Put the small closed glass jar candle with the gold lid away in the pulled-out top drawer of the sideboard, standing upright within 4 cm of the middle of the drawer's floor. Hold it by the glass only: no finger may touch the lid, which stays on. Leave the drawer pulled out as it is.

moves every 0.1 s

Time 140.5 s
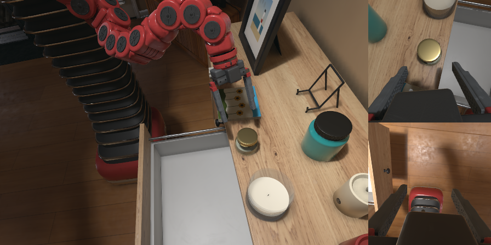C553 R372594286500600500400500492080e348527329 L519631348520587454408500461080e460588386

L499499501
L500504498
L502513493499501500500e504514501
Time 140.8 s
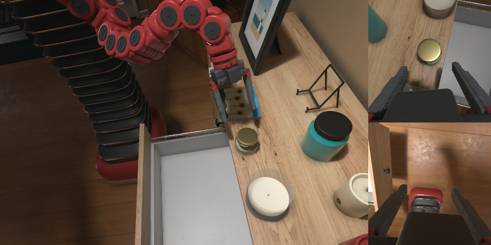C553 R372594286500600500400500491080e348527329 L519631348520587454408500461080e460588386

L505525487
L507534482
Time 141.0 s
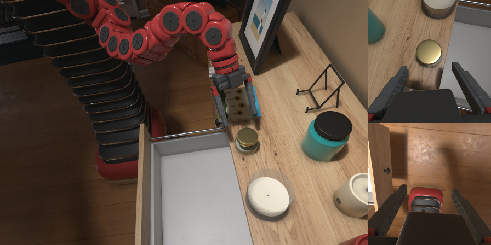C553 R372594286500600500400500491080e348527329 L520635346519587454408500461080e461591387

L508538480
L507536481
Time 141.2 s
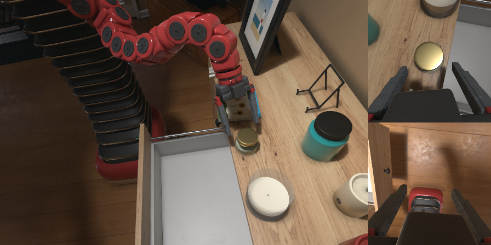C553 R372594286500600500400500491080e348527329 L522642342519587454408499462080e463595388

L506531483
L505526487
